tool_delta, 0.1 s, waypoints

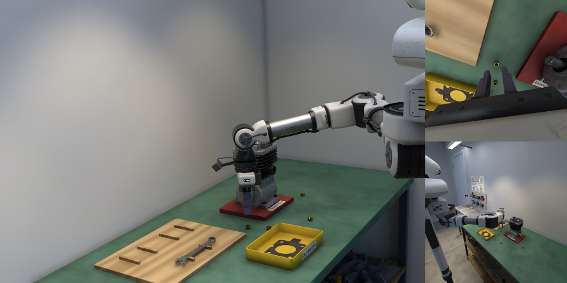R 69 614 1581, 0 100 -1, -1 1 100, 24. Base. Camera 680, -1 25 97, 100 6 0

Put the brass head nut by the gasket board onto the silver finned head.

R500501517500500499500 B500500500
